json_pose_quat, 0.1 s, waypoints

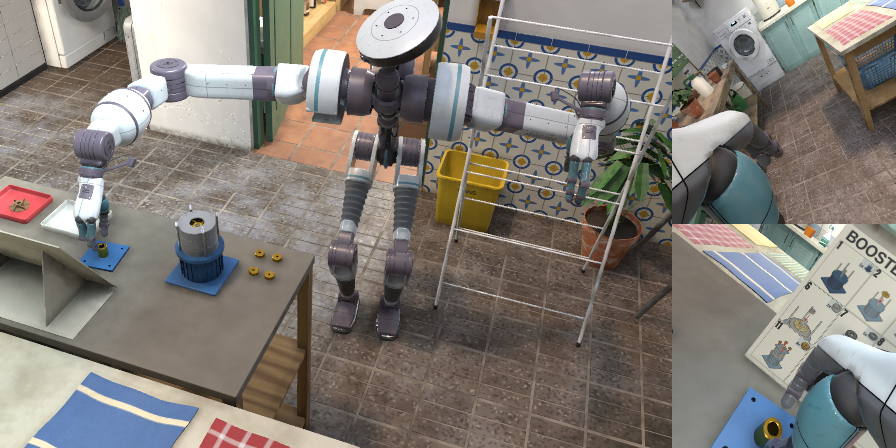R 700 -703 69, 0 0 -100, 100 1 0, 23, tips 22 28 153, 22 88 155, 8 54 93. L 416 527 258, 0 0 -100, -100 0 0, 119, tips 21 14 152, 30 -130 154, 6 -130 154. Base. Camera 1956 128 1253, -77 -11 -63, -17 98 4
{"right": {"position": [0.700, -0.703, 0.069], "rotation": [0.002, -0.703, -0.711, -0.001], "gripper": 0.023, "thumb": [0.022, 0.028, 0.153], "index": [0.022, 0.088, 0.155], "middle": [0.008, 0.054, 0.093]}, "left": {"position": [0.416, 0.527, 0.258], "rotation": [0.000, -0.707, 0.707, 0.000], "gripper": 0.119, "thumb": [0.021, 0.014, 0.152], "index": [0.030, -0.130, 0.154], "middle": [0.006, -0.130, 0.154]}, "base": [0.000, 0.000, 0.000]}

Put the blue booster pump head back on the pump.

{"right": {"position": [0.700, -0.703, 0.065], "rotation": [0.000, -0.702, -0.712, -0.001], "thumb": [0.022, 0.029, 0.153], "index": [0.022, 0.089, 0.155], "middle": [0.009, 0.054, 0.093]}}
